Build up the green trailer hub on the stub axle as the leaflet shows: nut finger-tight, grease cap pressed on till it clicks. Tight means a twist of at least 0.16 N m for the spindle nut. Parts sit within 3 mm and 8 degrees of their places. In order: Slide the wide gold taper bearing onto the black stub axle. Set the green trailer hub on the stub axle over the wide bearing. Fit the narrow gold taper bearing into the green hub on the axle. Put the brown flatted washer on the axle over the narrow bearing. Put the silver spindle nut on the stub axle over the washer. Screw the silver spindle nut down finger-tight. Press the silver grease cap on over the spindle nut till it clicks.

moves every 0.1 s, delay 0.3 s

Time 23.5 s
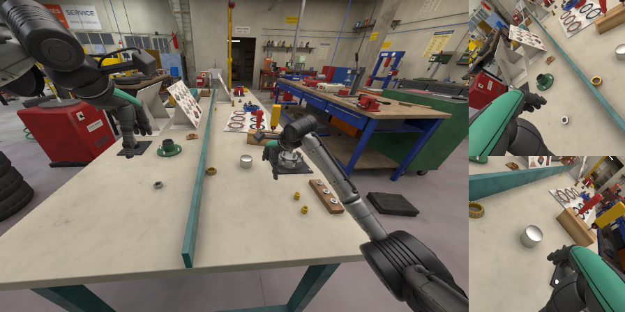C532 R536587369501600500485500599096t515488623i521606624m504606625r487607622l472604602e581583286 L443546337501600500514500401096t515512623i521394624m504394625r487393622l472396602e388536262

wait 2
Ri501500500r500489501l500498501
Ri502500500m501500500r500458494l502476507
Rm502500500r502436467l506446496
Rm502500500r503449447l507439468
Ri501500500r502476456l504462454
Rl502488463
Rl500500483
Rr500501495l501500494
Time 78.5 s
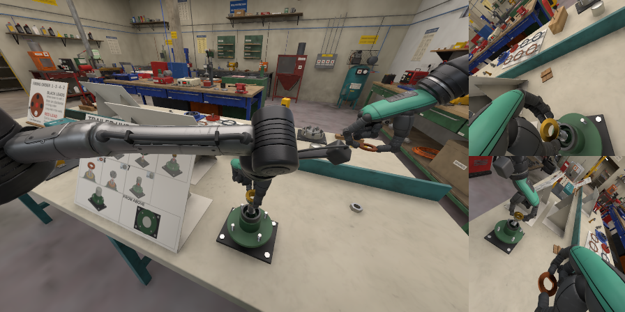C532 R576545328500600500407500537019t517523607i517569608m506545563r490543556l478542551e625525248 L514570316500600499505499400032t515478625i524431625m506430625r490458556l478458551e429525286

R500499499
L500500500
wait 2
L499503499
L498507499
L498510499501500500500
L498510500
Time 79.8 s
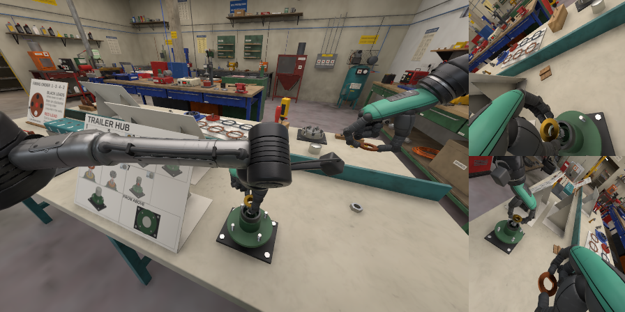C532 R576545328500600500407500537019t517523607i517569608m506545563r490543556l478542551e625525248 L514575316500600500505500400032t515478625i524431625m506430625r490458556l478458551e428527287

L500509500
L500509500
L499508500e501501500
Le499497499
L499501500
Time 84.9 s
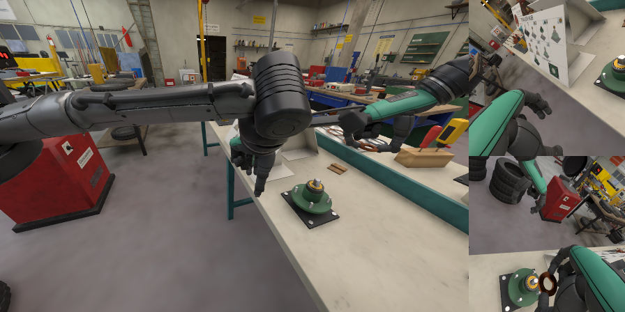C532 R576545328500600500407500537019t517523607i518568607m506545563r490543556l478542551e625525249 L514558316500600500505500400052t515487625i524420625m507420625r490460566l478461559e429519285

hold
hold
hold
hold
hold
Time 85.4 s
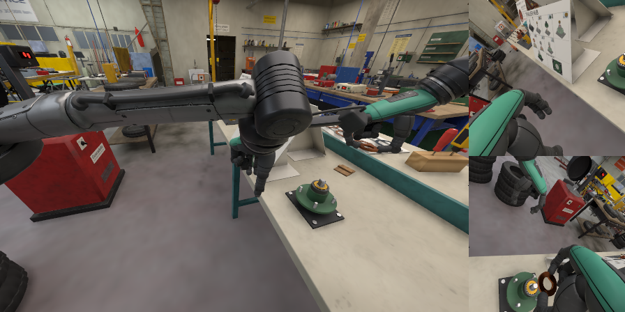C532 R576545328500600500407500537019t518523607i517568607m506545563r490543556l478542551e625525248 L514558316500600499505499400052t515487625i524420625m507420625r490460566l478461559e429519285

hold
Rt499507497
hold
hold
R499502501500496500500
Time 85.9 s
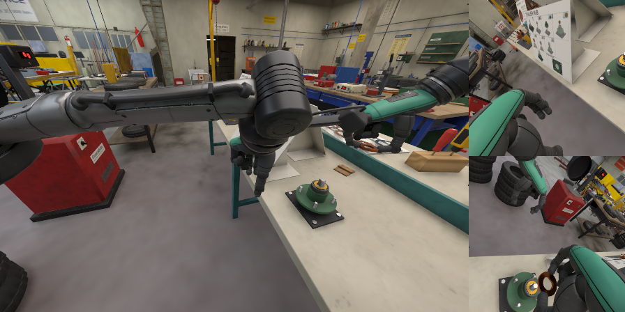C532 R576545328500600500407500537019t518523607i517568607m506545563r490543556l478542551e625525248 L514558316500600499505500400052t515487625i524420625m507420625r490460566l478461559e429519285

R497507505500492500500
R491516511500488500500
R486524516500485500500
R485532519500483500500
R487536520501481500500
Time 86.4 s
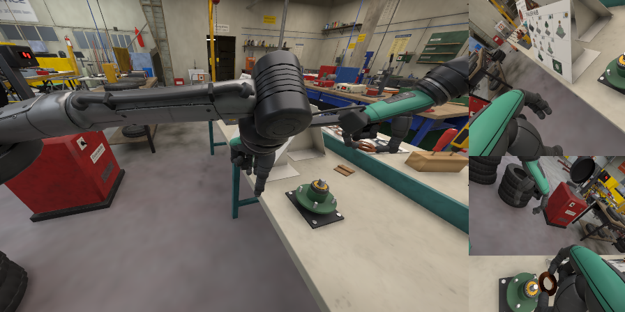C532 R576546329500600500405500532018t517523607i517569607m506545563r490543556l478542551e624522249 L514558316500600500505500400052t515487625i524420625m507420625r490460566l478461559e429519285

R492532516501480500500
R497523510501480501500
R500515506501480501500
R501511504501480500500e490504521
R500510504500480500500
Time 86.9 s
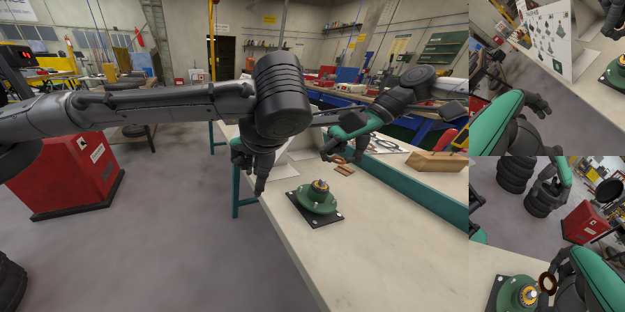C532 R569562338501600500400501502018t517523607i517569607m506545563r490543556l478542551e617513261 L514558316500600500505500400052t515487625i524420625m507420625r490460566l478461559e429519285

R500510504500480500500
R500510504500480500500
R499510503500480499500
R499512502500482499500
R499513501500485500500
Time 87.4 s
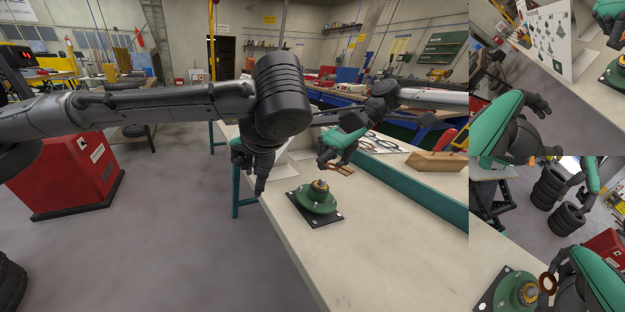C532 R569568341499600500406500467018t517523607i517569607m506545563r490543556l478542551e611514272 L514558316500600500505500400052t515487625i524420625m507420625r490460566l478461559e429519285

R500514500500490500500
R501513501500494500500
R501509500
hold
hold
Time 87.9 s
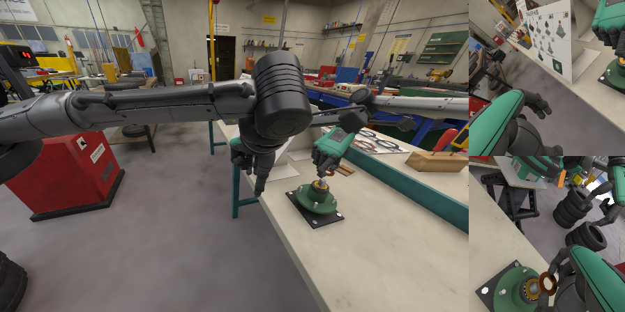C532 R569575342500600500419500442018t517523607i517569607m506545563r490543556l478542551e605515280 L514558316500600500505500400052t515487625i524420625m507420625r490460566l478461559e429519285

hold
R498502499501501500500
R496506499501502500500
R497507499502502501500
R499506499
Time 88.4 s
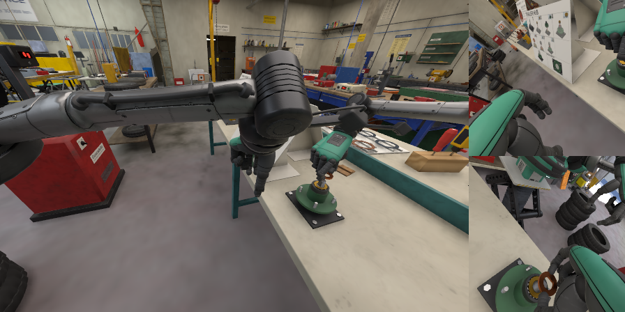C532 R569577342500600500420500440018t517523607i517569607m506545563r490543556l478542551e604515281 L514558316500600500505500400052t515487625i524420625m507420625r490460566l478461559e429519285

R500504500
hold
hold
hold
hold
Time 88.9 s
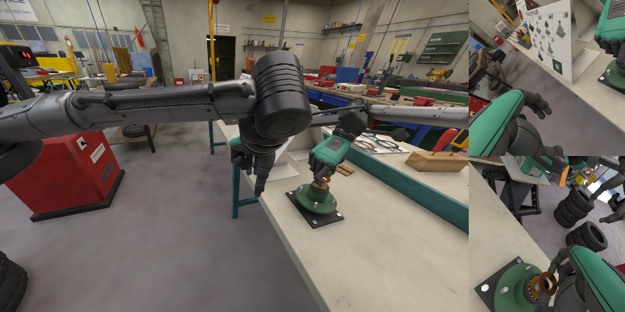C532 R568580342499600502419500442018t517523607i517569607m506545563r490543556l478542551e606516280 L514558316500600499505500400052t515487625i524420625m507420625r490460566l478461559e429519285

R500501499
R500503499
R500504499501500500500
R500503499
R500503500
R500504500
R500505500500500501500
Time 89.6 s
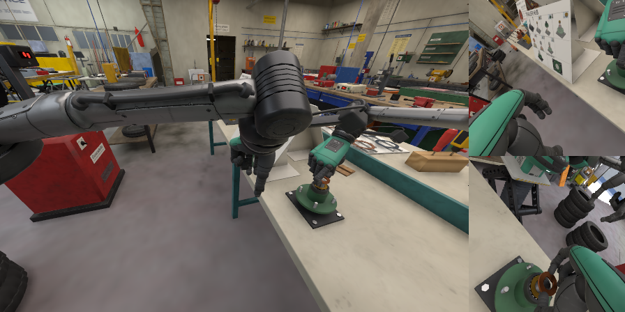C532 R568581342499600503419501441018t517523607i517569607m506545563r490543556l478542551e606517279 L514558316500600499505499400052t515487625i524420625m507420625r490460566l478461559e429519285

R500504500
R500504500
R500504499
R500505499
R500504500
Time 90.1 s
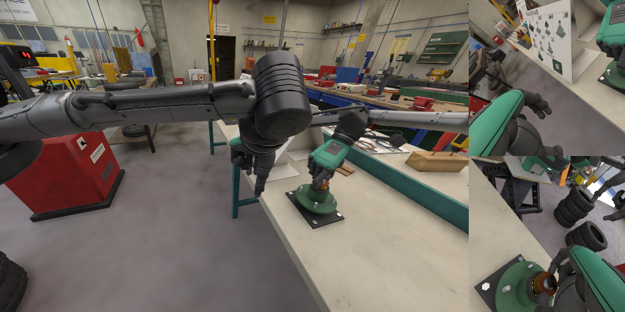C532 R568584342498600503419500442018t517523607i517569607m506545563r490543556l478542551e606518280 L514558316500600499505499400052t515487625i524420625m507420625r490460566l478461559e429519285

R500503500
hold
hold
R500500500t500503499i500496499
Rt500501500i500499500
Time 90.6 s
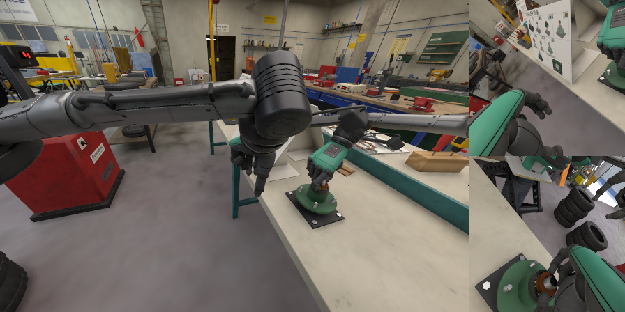C532 R568586342498600503419500441018t517523607i518568607m506545563r490543556l478542551e606518280 L514558316500600500505500400052t515487625i524420625m507420625r490460566l478461559e429519285

R500499500500500499500t500499500i500501500
Rt499498500i500501500
Rt499497500i500501500
R500498500t500497500i500502500
R500495500t499493500i499508499m500499504r500498503l501498502
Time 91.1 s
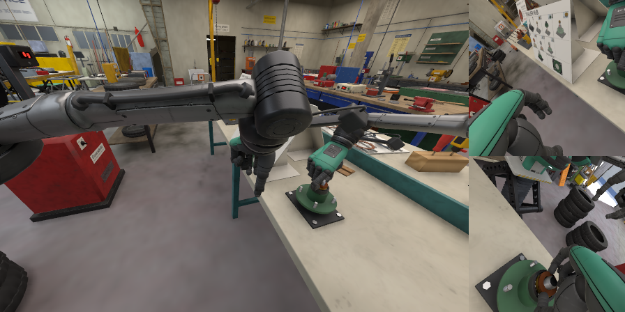C532 R568585342498600503419500442020t517523607i517570608m506545563r490543556l478542551e606518280 L514558316500600499505499400052t515487625i524420625m507420625r490460566l478461559e429519285

R500491499t499495500i499507500m500498507r500499503l500499503
R500487499t499497500m500498507r500498506l501498505
R500485500m500500506
R499486500m500501505r500500504l500500502
R499489500r500500502l500500502
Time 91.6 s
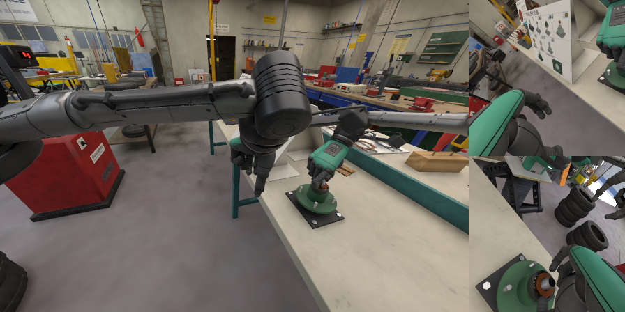C532 R568584342499600503419501442029t516516607i516577607m506543566r490542558l478541553e606518280 L514558316500600499505499400052t515487625i524420625m507420625r490460566l478461559e429519285

R500493500499500500500r500500502
hold
Rr500500502l500500502
Rr500499501
Rr500499501
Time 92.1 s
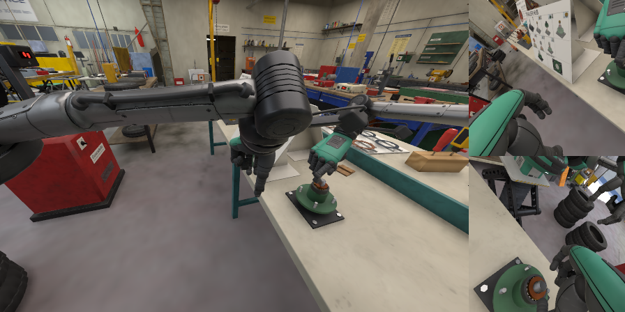C532 R568578342499600503419500442030t516516607i516578608m506543574r490541564l478540557e606516279 L514558316500600499505500400052t515487625i524420625m507420625r490460566l478461559e429519285

R500495499499500499500l501499501
R499491500498500498500
R499492500
hold
hold
hold
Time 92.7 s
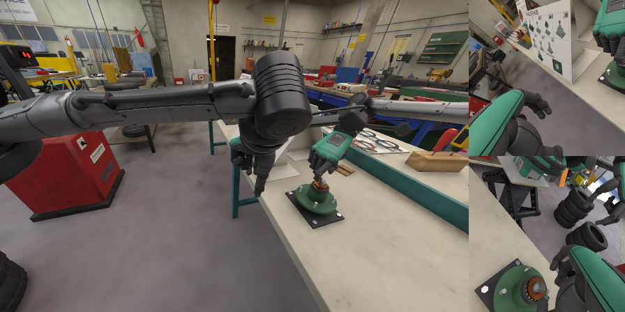C532 R568576342500600501419500442030t516516607i516578608m506543574r490540566l479539560e605515280 L514558316500600499505500400052t515487625i524420625m507420625r490460566l478461559e429519285

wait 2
Rt501499504i499503506
Rt503492512i498511514
Rt500482516i499521516
Rt497476512i500522509
Rt499482505
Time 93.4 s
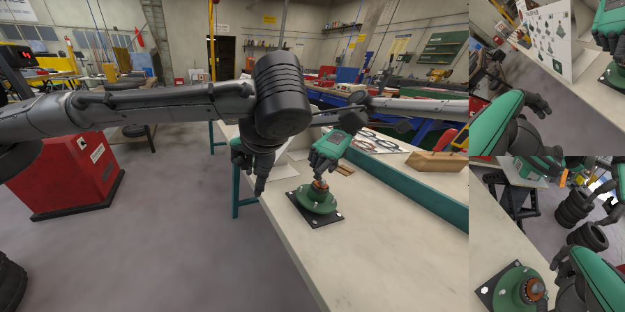C532 R568575342500600500419500442032t516515609i515580611m506544574r490540566l479539560e605515280 L514558316500600499505500400052t515487625i524420625m507420625r490460566l478461559e429519285

Rt499489500i501505499
hold
hold
Ri500501500
hold
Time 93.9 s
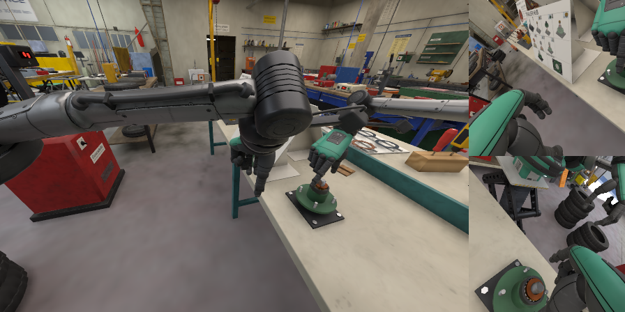C532 R568576342500600500419500442070t516489623i515605624m506544574r490540566l479539560e605515280 L514558316500600499505500400052t515487625i524420625m507420625r490460566l478461559e429519285

hold
hold
R505491497500503500500t500508501i500497501
R511482494500507500500t500513502i500492502
R521475490500511501500t500516501i500489502
R531475487500514501500t500513500i500488501
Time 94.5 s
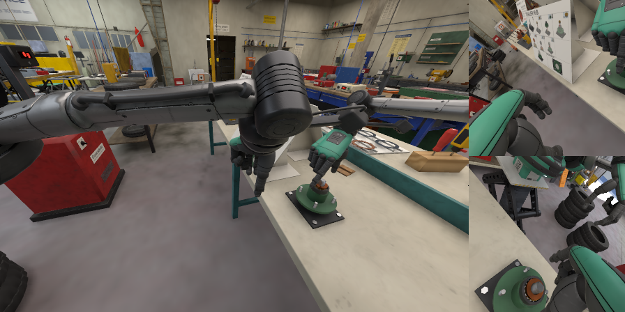C532 R568575342500600500419500442072t515488623i515606624m506544574r490540566l479539560e605515280 L514558316500600499505499400052t515487625i524420625m507420625r490460566l478461559e429519285

R541484488499517500500t500511500i500489500
R546498491499519500500t500512500i500490500
R547515494499520500500i500490500
R545528495500520500500i500490500
R537536495500520500500i500496500
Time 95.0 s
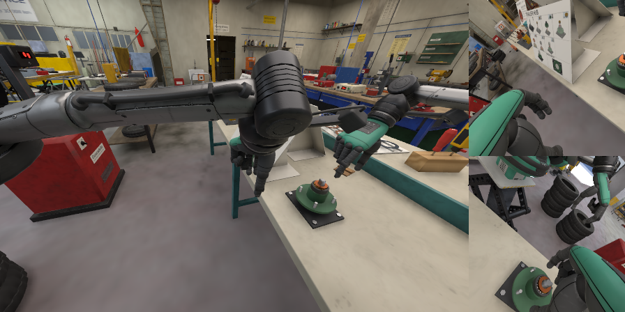C532 R585566337500600500406500466040t516510625i515587626m506544574r490540566l479539560e616518267 L514558316500600500505500400052t515487625i524420625m507420625r490460566l478461559e429519285

R528537493500520500500t500502500i500495500
R518534490500519499500i500497499
R510529487500519499500t500507499i501491499m500500498r500500498l500501498
R505522484500519500500t500501500i500498500m500500501r500500501l500501500
R505516481500520500500t499499500i499501500m500500501r500500501
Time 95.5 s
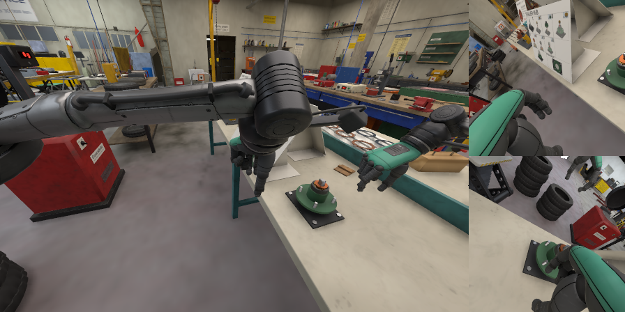C532 R602581334499600500400499497029t515517625i515578626m506544574r490540566l479539560e623529257 L514558316500600499505499400052t515487625i524420625m507420625r490460566l478461559e429519285

R509510477500520500500r500500501l500500501
R514506474500520500500i500502500
R519502471499520500500t500499500
R524499469499520500500
R528497468499520500500
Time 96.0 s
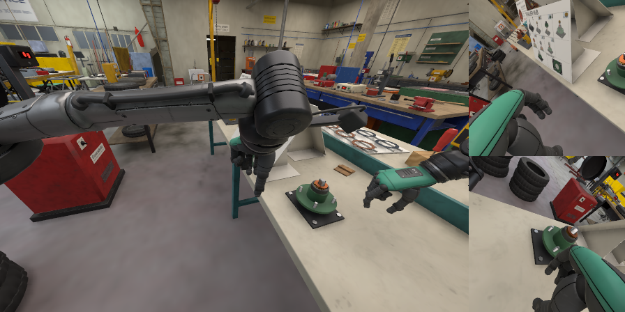C532 R606590324499600501405499531027t515518624i515576625m506543574r490540566l479540560e626557241 L514558316500600499505499400052t515487625i524420625m507420625r490460566l478461559e429519285

R531495467499519499500
R534493466499519499500
R536492465499519500500
R538493465500519500500
R539494465500519500500
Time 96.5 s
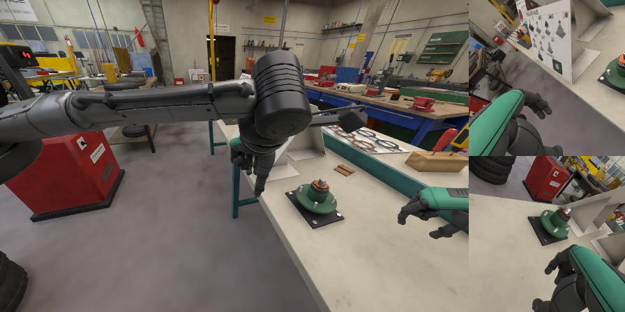C532 R620589309500600501422499562028t515517624i515576625m506544574r490540566l478540560e620574225 L514558316500600499505499400052t515487625i524420625m507420625r490460566l478461559e429519285

R536497468499517500500e494500479
R531500473499514500500e497492477
R522505482499509499500e498493482
R513508489500506499500e497498489
R505507496e498501496
